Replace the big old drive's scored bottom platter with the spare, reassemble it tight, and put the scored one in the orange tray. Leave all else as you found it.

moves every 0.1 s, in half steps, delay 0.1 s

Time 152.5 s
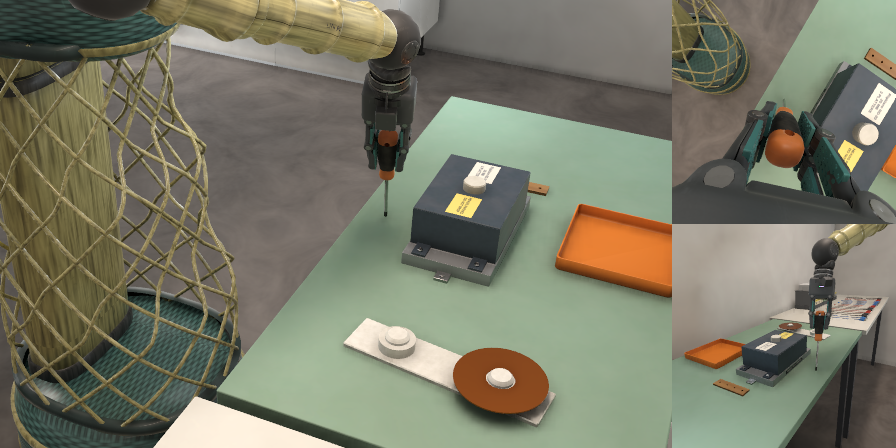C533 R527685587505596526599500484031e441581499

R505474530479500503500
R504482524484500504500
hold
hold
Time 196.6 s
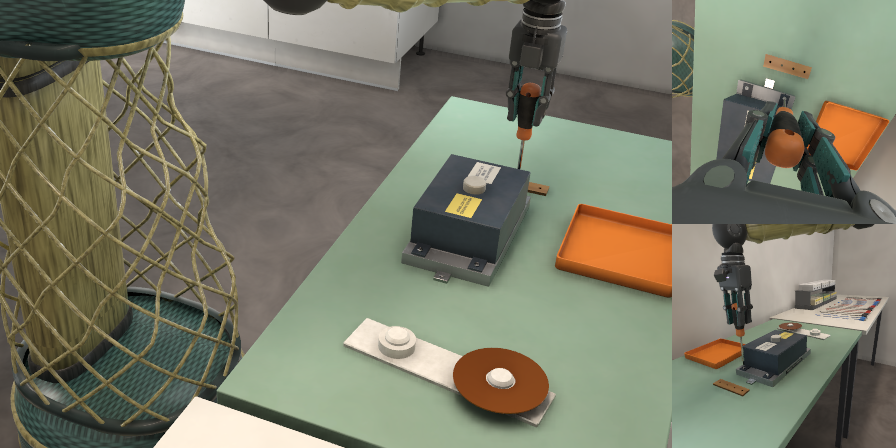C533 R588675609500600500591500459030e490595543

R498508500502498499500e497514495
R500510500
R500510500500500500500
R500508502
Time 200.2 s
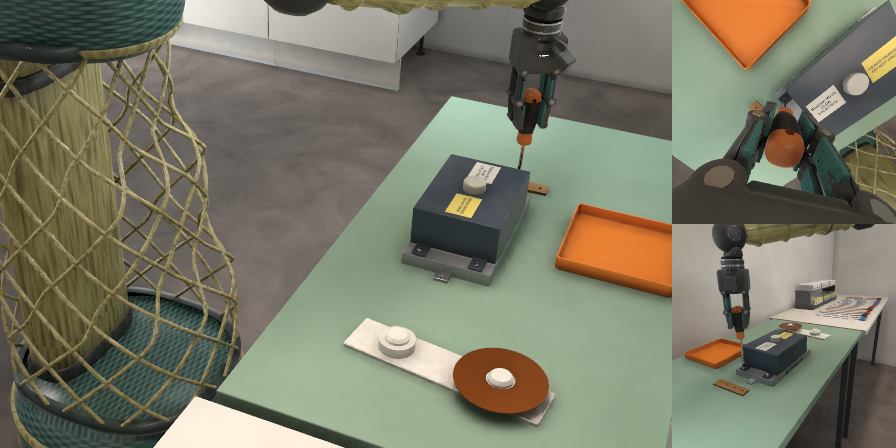C533 R588677609500600500403500476030e490595543

R498504501500398500500e497508497
R498504501500398500500
R498504500500398500500e502502500
R498504500500398502500e500506500
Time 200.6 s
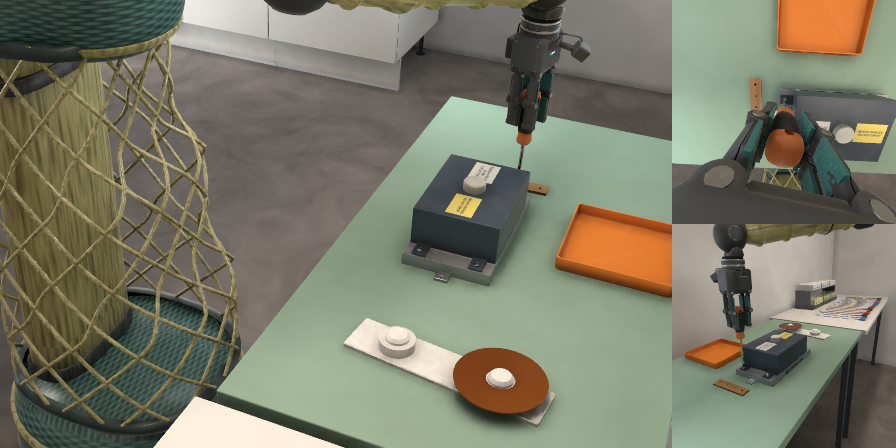C533 R588677609500600500447500415030e490595543

R498504500500398502500
R498504500500398500500e497502497
R498504500500404500500
R500504500500440502500e501504502
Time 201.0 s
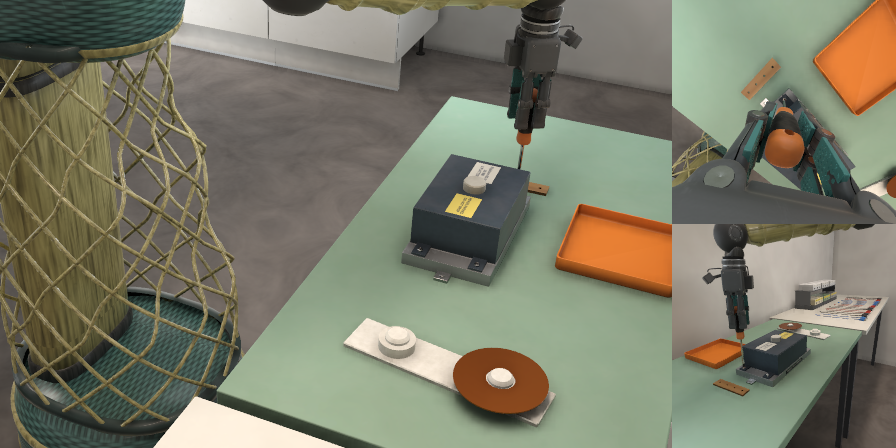C533 R587677609501600500521500402030e490595543

R500504500500480502500
hold
hold
R500498500500500500500
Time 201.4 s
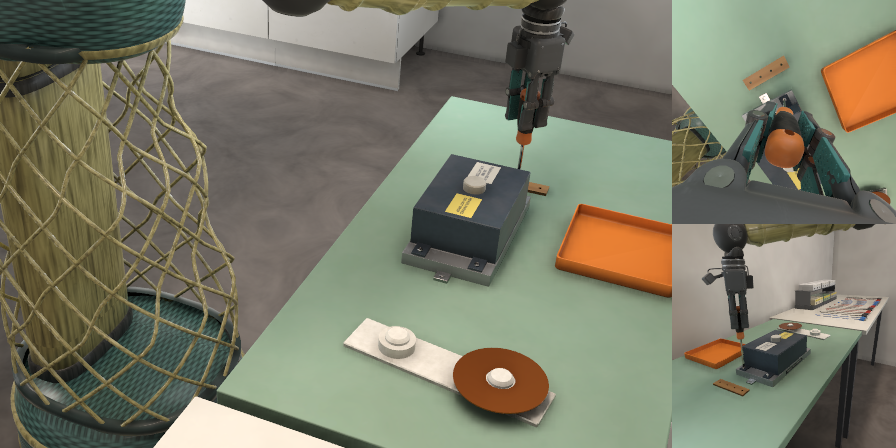C533 R588677609500600500538500407030e490595543

R500494500500506500500
R500494500500540500500e500498500
R500496502500574500500
R500500502500592500500e501502502
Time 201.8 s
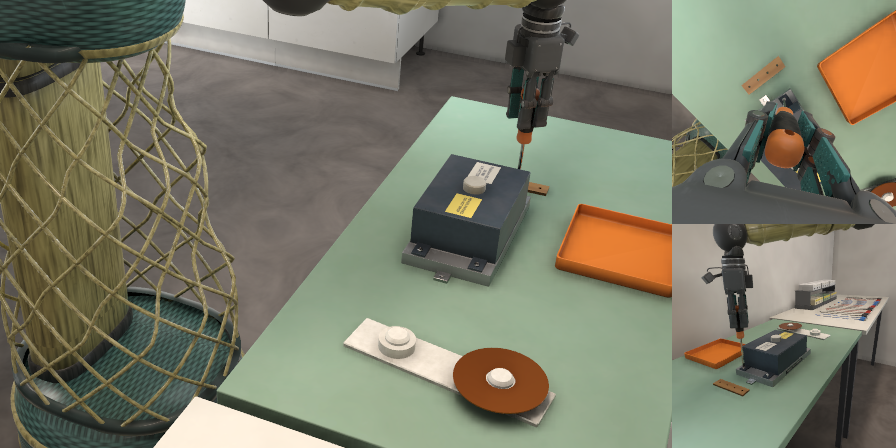C533 R588676609500600500518500402030e490595543

R501500502500598500500
R502500500500600500500e500502500
R500498500500600500500e500504500
R500498500500600500500
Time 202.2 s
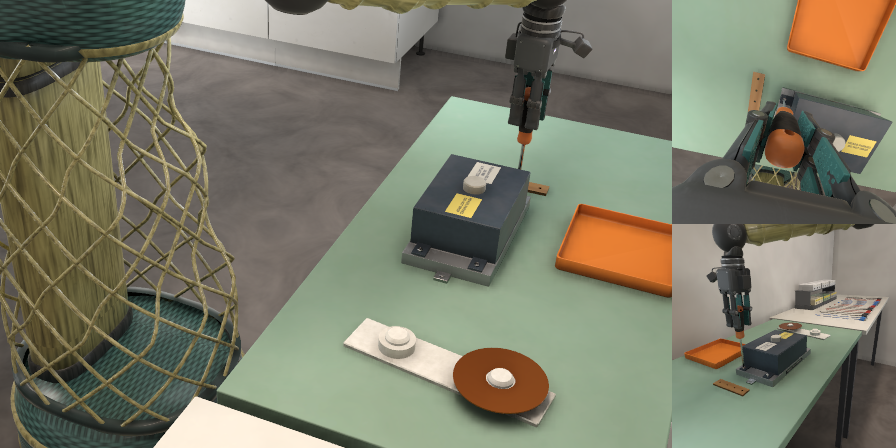C533 R588677609500600500447500415030e490595543

R502500500500600500500e498500500
R500502500500600500500
R500500498500600500500e499502498
R500496498500600500500e500504500
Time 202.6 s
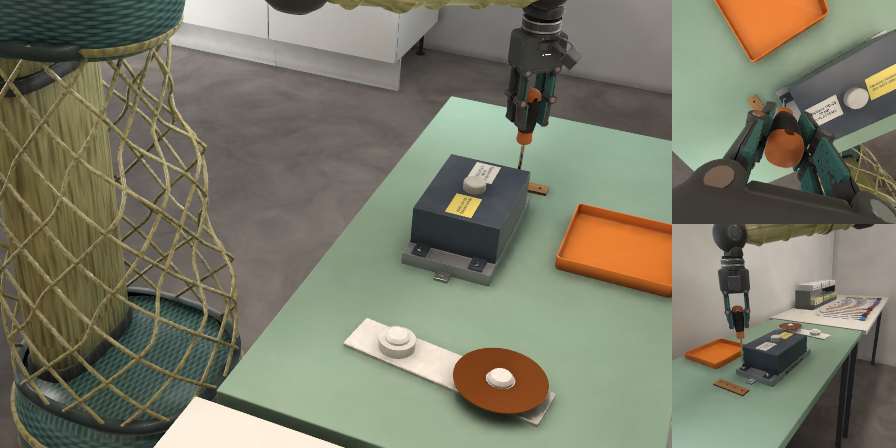C533 R588677609500600500403500475030e490595543

R500498500500600500500
R500498500500600500500e500498500
R498502501500600500500
R500500500500600500500e497502497
